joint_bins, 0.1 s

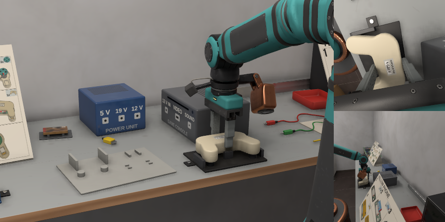R joints 6 -11 123 0 68 83, 517 -43 49, 0 0 -100, 100 3 0, 57. Camera -591 572 542, 87 -37 -32, -39 -92 1

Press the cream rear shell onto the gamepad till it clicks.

128 128 128 128 128 128 120
